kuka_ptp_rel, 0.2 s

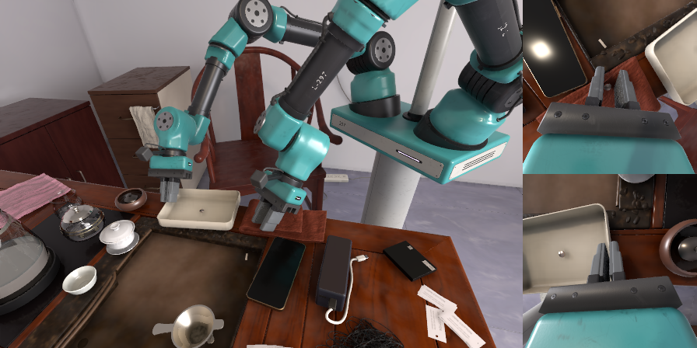R joints 1 66 78 -133 -20 -103, 828 -47 790, 37 54 -76, 82 -57 0, 5. L joints -8 52 103 66 -29 118, 660 153 791, 60 10 -79, 16 -99 0, 20. Camera 847 534 1204, -36 -75 -56, -88 46 -5

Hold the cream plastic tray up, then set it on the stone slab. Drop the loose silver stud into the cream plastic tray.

R: PTP_REL {A1 0.00, A2 -0.02, A3 0.15, A4 0.42, A5 0.09, A6 -0.47}
R: GRIP(8.8)
L: PTP_REL {A1 0.01, A2 0.00, A3 -0.01, A4 0.06, A5 0.04, A6 -0.09}
L: GRIP(16.6)
